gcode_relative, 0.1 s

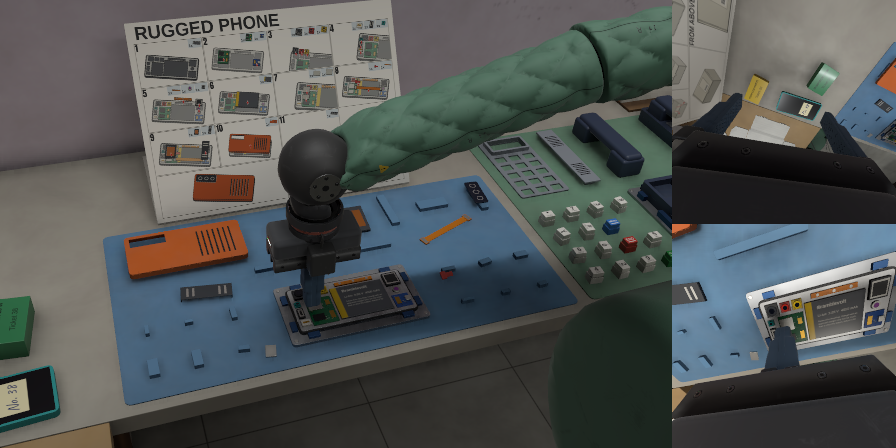R 657 -60 801, 0 0 -100, -19 -98 0, 0. L 784 423 997, 0 0 -100, 0 -100 0, 110. Camera 34 266 1506, 67 -38 -64, -47 -88 4

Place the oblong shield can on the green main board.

T1 G91 G1 X-8.5 Y18.8 Z0.7 A0.1 B-0.2 C-2.7 S22.0
T2 G91 G1 X0.1 Y-0.3 Z0.0
